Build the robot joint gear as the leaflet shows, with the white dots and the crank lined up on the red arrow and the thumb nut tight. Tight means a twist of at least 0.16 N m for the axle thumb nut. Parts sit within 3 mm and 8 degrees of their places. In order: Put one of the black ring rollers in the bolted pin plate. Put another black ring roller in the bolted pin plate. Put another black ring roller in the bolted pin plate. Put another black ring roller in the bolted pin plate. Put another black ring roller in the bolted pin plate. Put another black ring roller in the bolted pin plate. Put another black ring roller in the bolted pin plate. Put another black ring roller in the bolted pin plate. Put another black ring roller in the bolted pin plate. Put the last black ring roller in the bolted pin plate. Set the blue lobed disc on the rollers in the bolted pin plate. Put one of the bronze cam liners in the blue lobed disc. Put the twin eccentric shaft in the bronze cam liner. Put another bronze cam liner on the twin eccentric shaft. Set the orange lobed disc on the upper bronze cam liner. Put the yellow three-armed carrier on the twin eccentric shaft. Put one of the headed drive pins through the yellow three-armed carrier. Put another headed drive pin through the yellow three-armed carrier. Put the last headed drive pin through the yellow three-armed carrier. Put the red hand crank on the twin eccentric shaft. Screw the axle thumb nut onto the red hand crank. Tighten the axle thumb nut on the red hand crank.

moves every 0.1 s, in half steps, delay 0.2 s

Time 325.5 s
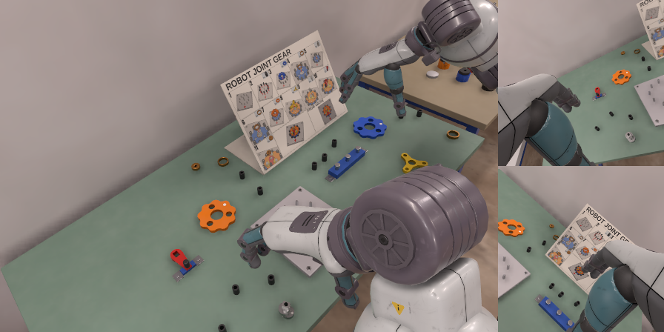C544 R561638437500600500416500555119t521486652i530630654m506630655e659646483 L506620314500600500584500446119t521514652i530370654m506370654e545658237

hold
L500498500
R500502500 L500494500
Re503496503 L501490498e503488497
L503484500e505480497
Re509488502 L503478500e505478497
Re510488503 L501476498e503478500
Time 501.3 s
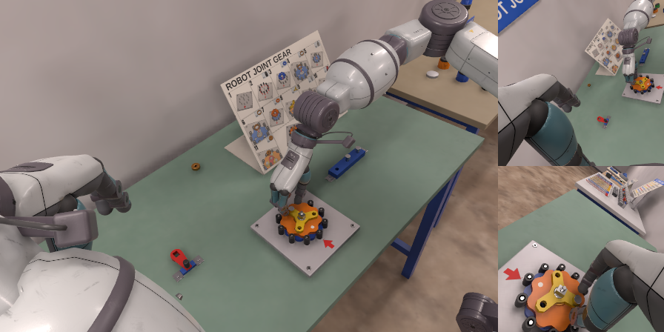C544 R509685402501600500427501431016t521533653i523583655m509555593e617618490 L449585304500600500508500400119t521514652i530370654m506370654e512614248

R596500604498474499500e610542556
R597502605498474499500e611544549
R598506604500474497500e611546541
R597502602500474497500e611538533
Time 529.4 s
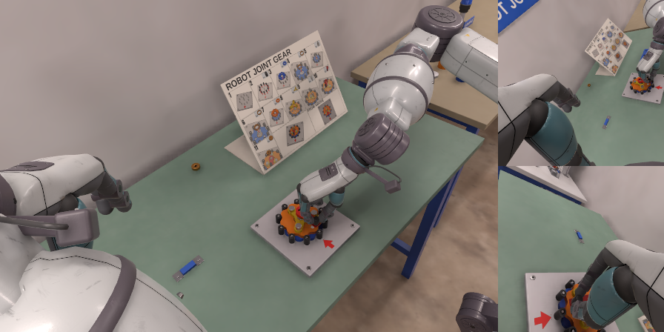C544 R521682385492600501401492491000t523543653i525571655m508555579e611622488 L449584304500600500508500400119t521514652i530370654m506370654e512614249

R500498503493498499500
R500494506487494500500
R499494504e518506513
hold
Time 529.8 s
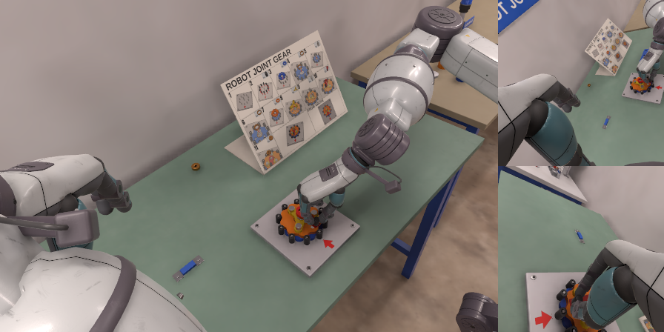C544 R521682385492600498401492491000t523543653i525571655m508555579e613624489 L449585303500600500508500400119t521514652i530370654m506370654e512614249

R500502497
R500504497
R498506499
R500508500
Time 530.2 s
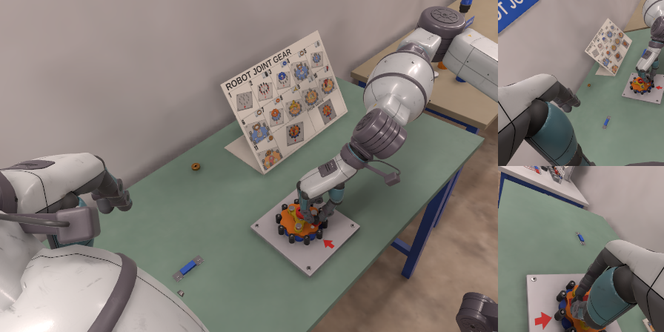C544 R521681385492600495401491489000t523543653i525571655m508555579e614624490 L449584304500600500508500400119t521514652i530370654m506370654e512614249

hold
hold
hold
R500504500502500501500
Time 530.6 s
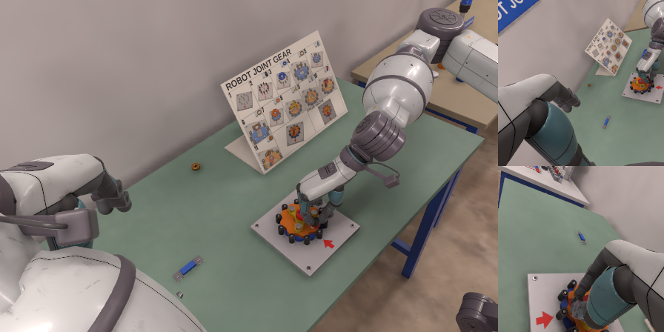C544 R521683385492600495401491489000t523543653i525571655m508555579e614625490 L449584304500600500508500400119t521514652i530370654m506370654e512614249

R501510498503498503500
R503510500504494501500
R503506503502490501500
R503502505500488500500
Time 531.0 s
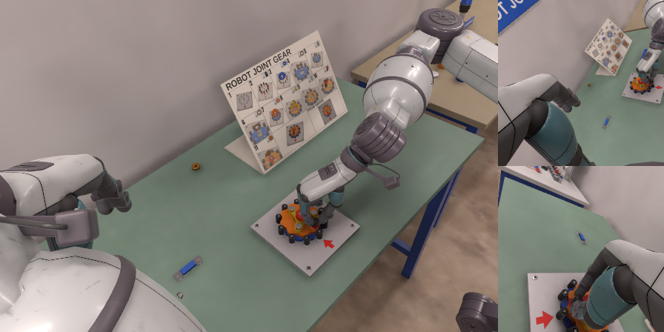C544 R521684385491600497401491488000t523543653i525571655m508555579e613625490 L449584304500600500508500400119t521514652i530370654m506370654e512614249

R505502504500488500500
R503500503500492500500
hold
hold
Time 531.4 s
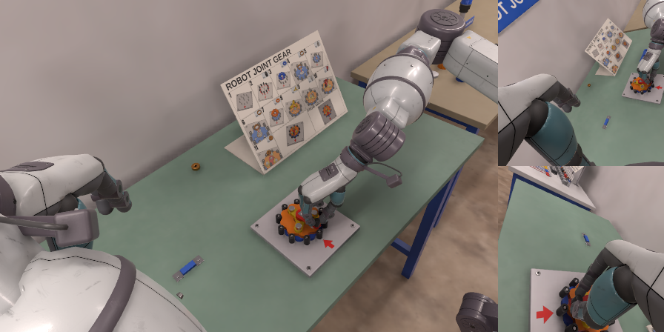C544 R522684386491600497403490480000t523543653i525571655m508555579e616626491 L449584304500600500508500400119t521514652i530370654m506370654e512614249

hold
Rt502511497i501488496
Rt500501500i500499500
Rt500499500i500501500
hold
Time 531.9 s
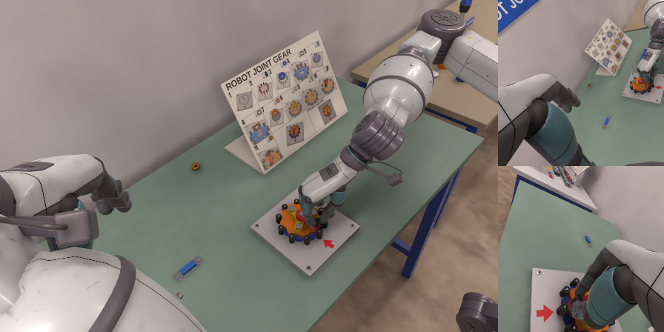C544 R522684386491600497403490479001t523542653i525571655m508555579e616626491 L449584304500600500508500400119t521514652i530370654m506370654e512614249

Rt500500499i500500499
Rt501499500i500501500
Rt501495500i500505500m500500501
Rt500492500i499509500m500499507
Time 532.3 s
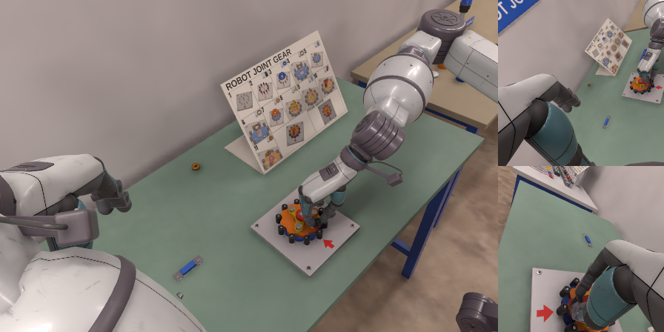C544 R522684386491600497403490480004t523540653i525573655m508555579e616626491 L449584304500600500508500400119t521514652i530370654m506370654e512614249

Rt499494500i498507500m500498509
Rt498498500m500498509
Rm500500507
Rm500502504
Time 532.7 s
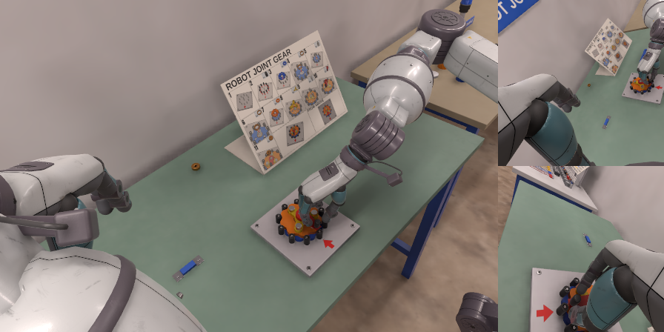C544 R522684386491600497403490480014t523533653i524581655m508554586e616626491 L449584304500600500508500400119t521514652i530370654m506370654e512614249

Rm500501503
hold
Rm500500502
R497486500t500497501i499504500m500500501
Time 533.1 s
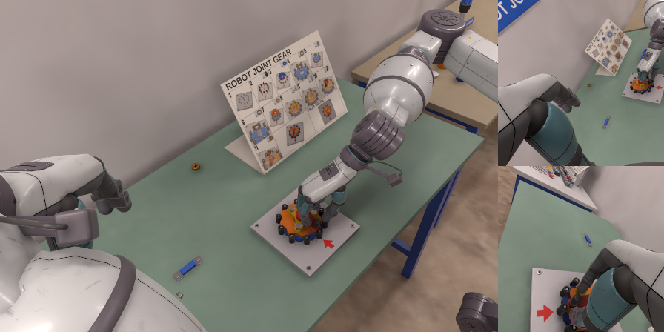C544 R522684386491600497403490480013t521534653i523582655m509554592e616626491 L449584304500600500508500400119t521514652i530370654m506370654e512614249

R493460505t500493501i499507500e505470497 Le499500502
R475450521500506500500t500493500e505466497
R444464545500518497500i499504500e495478493
R419490565500528497500e482492487
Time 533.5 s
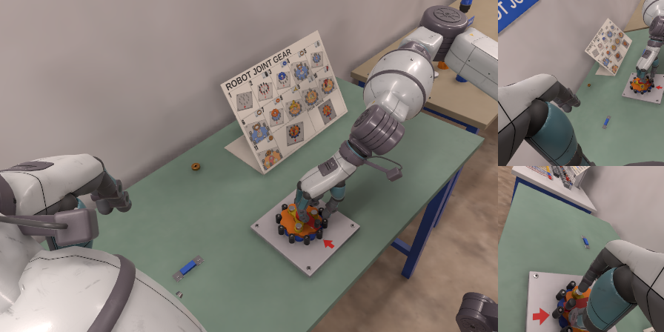C544 R520678388491600497402490481022t521528654i523587655m509554593e617622491 L449584304500600500508500400119t521514652i530370654m506370654e512614249

R406510578500532497500e476506488
R399516583500532497500e470512486
R399518583500532497500e464510483
R401518581501532498500e461506475
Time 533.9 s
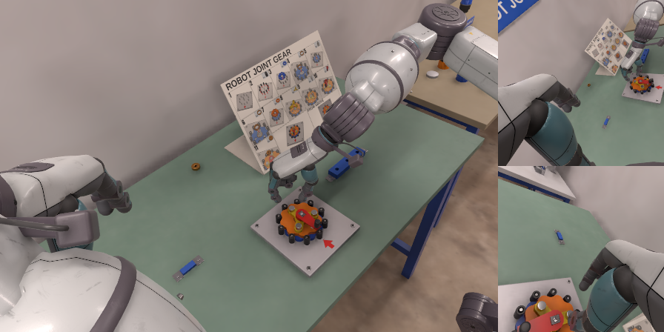C544 R501678403494600498400494502024t521527653i522589655m509554593e612622488 L449585304500600500508500400119t521514652i530370654m506370654e512614249

R399516583503532500500e459506474
R399516583503534500500e455510470
R399520583501534498500e449516465
R399518583501532498500e447516461
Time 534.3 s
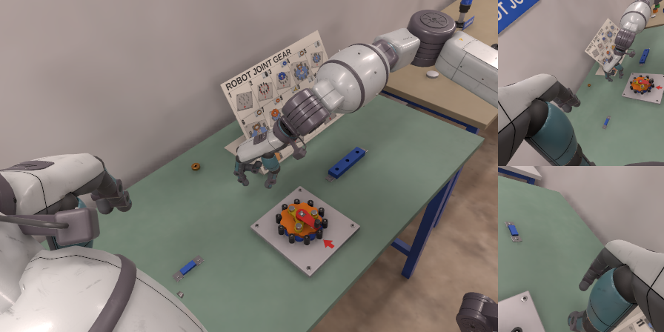C544 R480681420496600499403496525024t521527653i522589655m509554593e603624483 L449584304500600500508500400119t521514652i530370654m506370654e512614249

R399518583503532500500e439514451
R398516581503532500500e437516444
R398516581502532501500e433514436
R402516579503532500500
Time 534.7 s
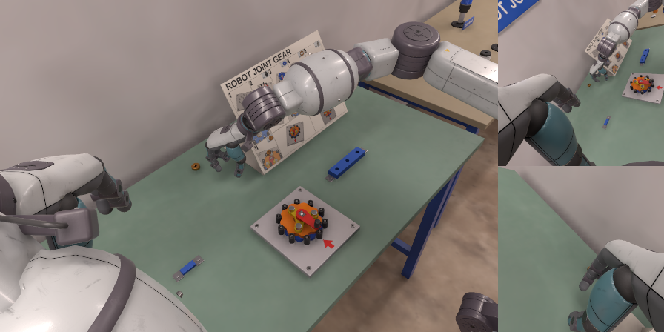C544 R459685438499600499412499547024t521527653i522589655m509554593e590627472 L449584304500600500508500400119t521514652i530370654m506370654e512614249

R409516575503530500500
R420520564503526500500
R443532546503520503500
R465536526505512504500
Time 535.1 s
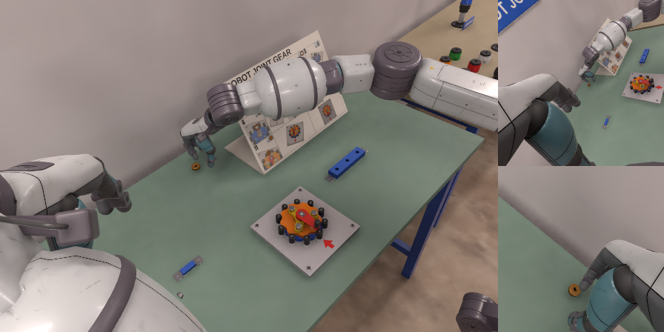C544 R440689453501600498424502565024t521527653i522589655m509554593e575633455 L449585304500600500508500400119t521514652i530370654m506370654e512614249

R485526511
hold
R500500500502500501500
hold
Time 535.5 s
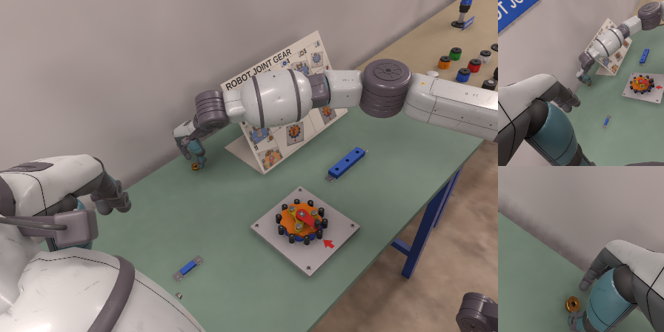C544 R436694457500600499427500569024t521527653i522589655m509554593e571637450 L449584304500600500508500400119t521514652i530370654m506370654e512614249

hold
hold
R501520496e503500503
R501536493
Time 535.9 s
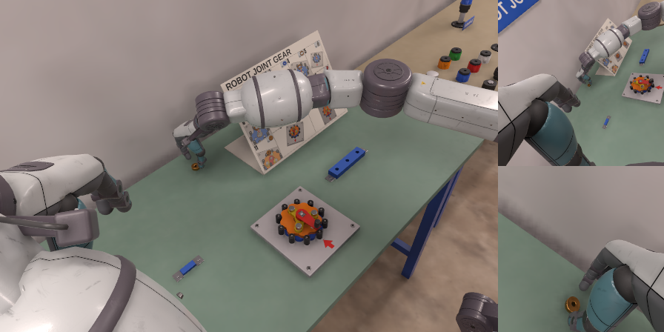C544 R436694456500600500427500569024t521527653i522589655m509554593e571637450 L449585304500600500508500400119t521514652i530370654m506370654e512614249

R502530494
hold
hold
hold
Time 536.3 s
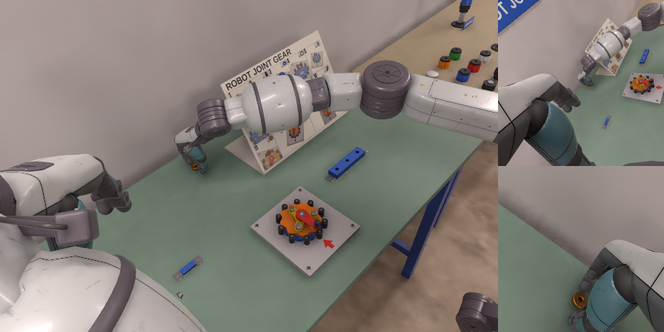C544 R436699455500600500427500569024t521527653i522589655m509554593e571638450 L449585304500600500508500400119t521514652i530370654m506370654e512614249

R500500500
hold
R499502502501498498500
R500500503
R502500501
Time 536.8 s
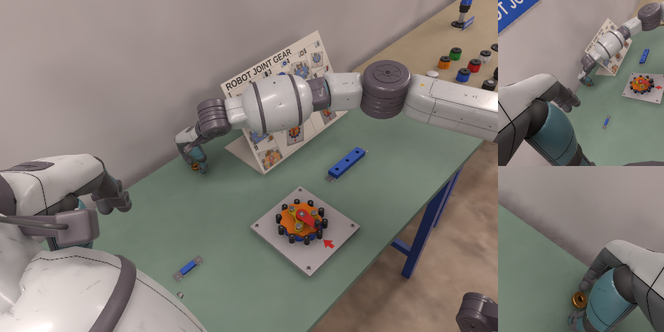C544 R436699455500600500427500569024t521527653i522589655m509554593e571638450 L449584304500600500508500400119t521514652i530370654m506370654e512614249

hold
hold
hold
Rt500504500i501495500
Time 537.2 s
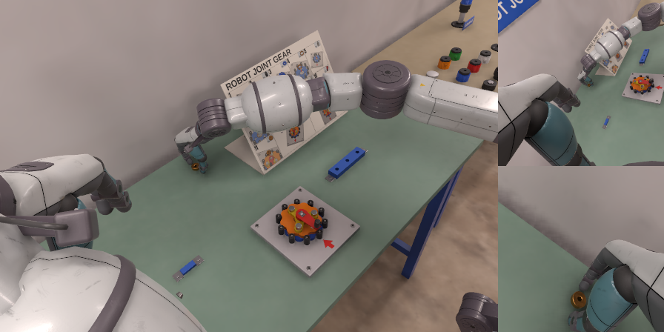C544 R436699456500600500427500568024t521527653i522589655m509554593e571638450 L449584304500600500508500400119t521514652i530370654m506370654e512614249

Rt500507500i501492500
Rt500510500i501489500
Rt500511500i501494500
Rt500502500i500496499
Rt501501499i501494498m500500499
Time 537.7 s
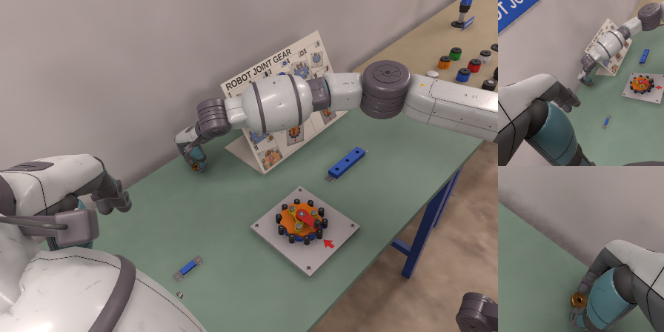C544 R436699456500600500427500568012t521535653i523580655m509554593e571638450 L449584304500600500508500400119t521514652i530370654m506370654e512614249

Rt501505498i501490497m500500496
Rt501510497i502488497
R507488495500498500500t501511497i501491497m500500496
R516466487500494500500t501512498i501490498m500500496
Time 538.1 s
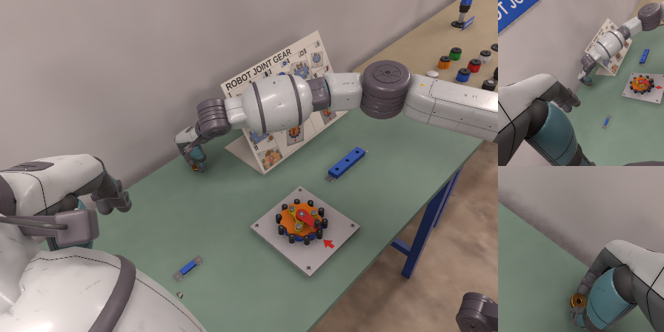C544 R436699456500600500427500568011t521534653i524577654m509554590e571638450 L449584304500600500508500400119t521514652i530370654m506370654e512614249

R535456474500478500500m500500496
R556466455500452500500m500500496e561476583
R575480442500434500500m500500496e578486597
R587482434498428499500e582494592
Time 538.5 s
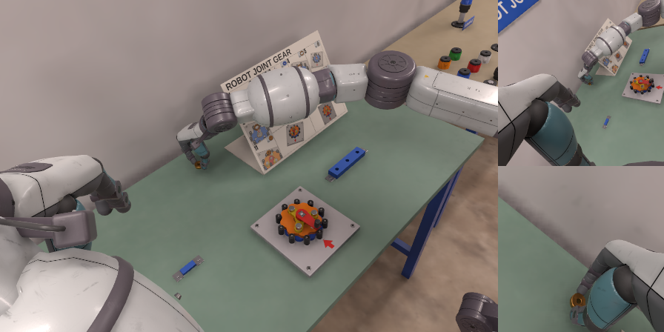C544 R443693450500600501416499554010t521535653i523577655m509555585e579634461 L449585303500600500508500400119t521514652i530370654m506370654e512614249

R588480430497426497500m500500496e578500578
R587480427497426497500e567508564
R587480427497426497500e561516554
R589482428495426496500t502511497m500501498e552518544
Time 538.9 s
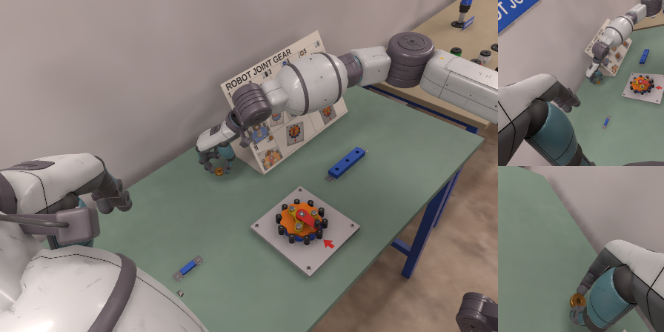C544 R461688436499600503400499505010t521535653i523577655m509555580e595633478 L449584304500600500508500400119t521514652i530370654m506370654e512614249

R588480430495428496500
R586480429495428496500
R586482429497426497500e521528518
R586482429497426497500e514526512
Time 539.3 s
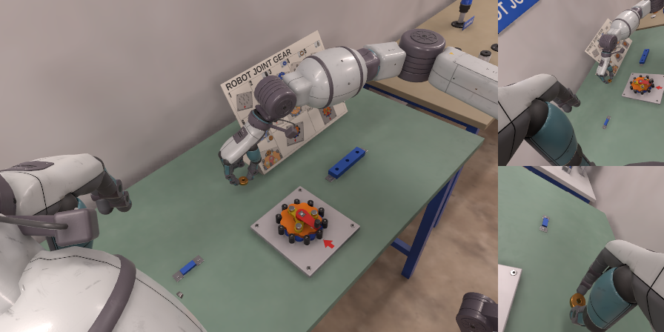C544 R480684421498600502411499454011t521535653i523577655m509556579e604637485 L449584304500600500508500400119t521514652i530370654m506370654e512614249

R586482429498426496500e505526504
R587480427498426496500e493524496
R585480427498426496500e485520490
R582484430498428496500e473520482
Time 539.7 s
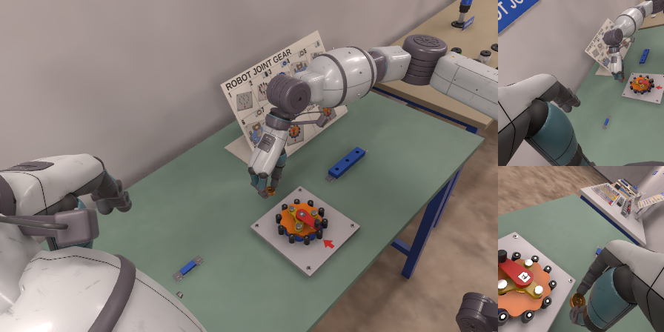C544 R498680406497600501447500415011t521535653i523577655m509556579e606641487 L449584304500600500508500400119t521514652i530370654m506370654e512614249

R565496445498440496500e477518484
R544522464500464494500
R521528481498484496500
hold
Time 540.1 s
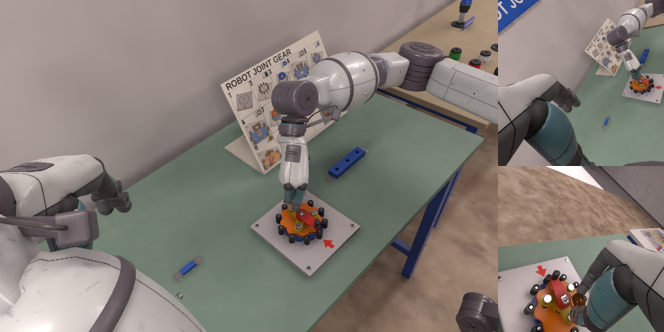C544 R512679395498600500485500401011t521535653i523577655m509556579e603645485 L449584304500600500508500400119t521514652i530370654m506370654e512614249

R501504498
hold
hold
hold
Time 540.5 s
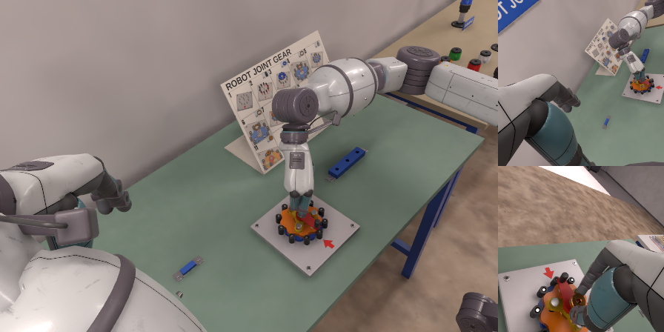C544 R513682394499600500487500401011t521535653i523577655m509556579e603647485 L449584304500600500508500400119t521514652i530370654m506370654e512614249

R498500499500500497500
R498500496
R498498496501500498500
hold
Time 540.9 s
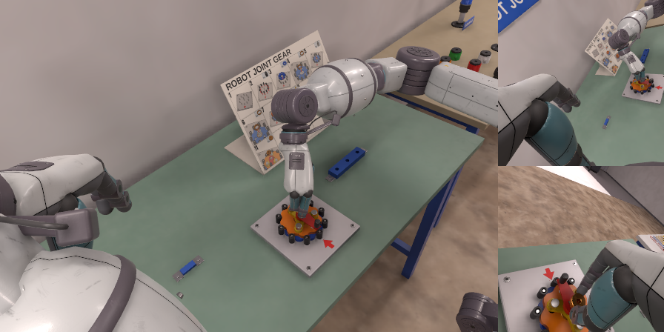C544 R513682394500600500487500401011t521535653i523577655m509556579e602647484 L449584304500600500508500400119t521514652i530370654m506370654e512614249

R500502500
R500506500
R500508500
R500508500
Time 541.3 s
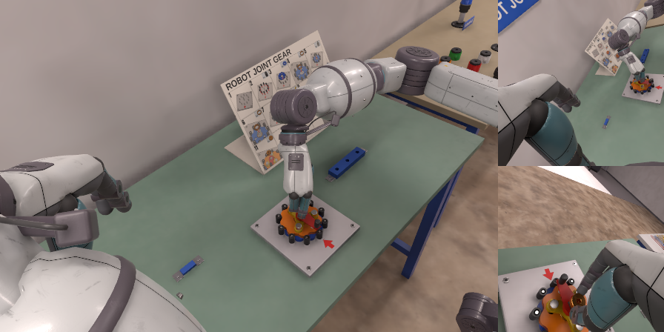C544 R513682393501600500487500401011t521535653i523577655m509556579e602647484 L449584304500600500508500400119t521514652i530370654m506370654e512614249

hold
hold
hold
R497502500500528500500
R499504502498554499500e541480529
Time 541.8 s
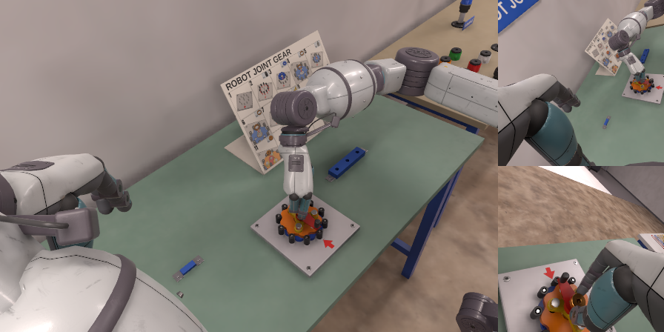C544 R513683394501600500487500401011t521535653i523577655m509556579e602647484 L449584304500600500508500400119t521514652i530370654m506370654e512614249

R500504503497566500500
R500504503499562502500
R499504502499540502500
hold
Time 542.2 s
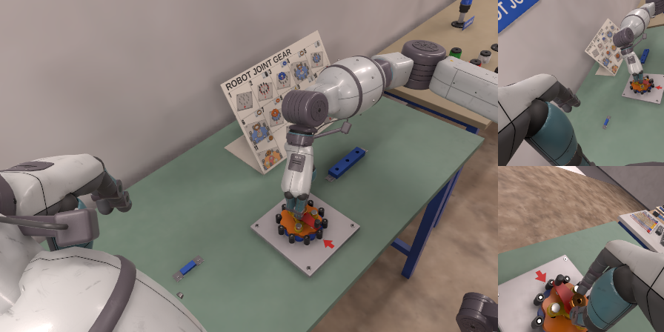C544 R513683394501600500452500412011t521535653i523577655m509556579e610642489 L450584304500600500508500400119t521514652i530370654m506370654e512614249

Rt503511497i501491497
hold
Rt502508498i501493498
R500504503t500503500i500498500
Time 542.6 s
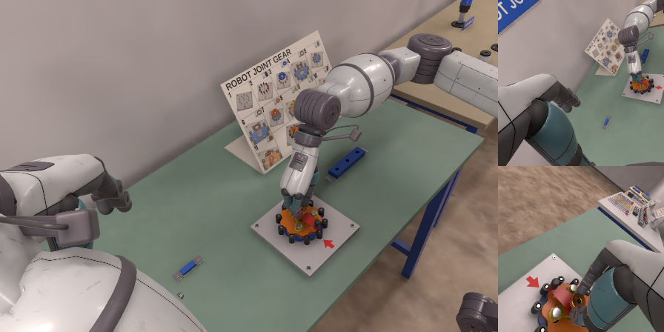C544 R513683394501600499442500418011t521535653i523577655m509556579e611642490 L449584304500600500508500400119t521514652i530370654m506370654e512614249

R500506503500498500500t499500500i500500501
R500506503500500500500t500499500i500501500
R503506503t500499500
R527504502t500499500i500500499e521492512
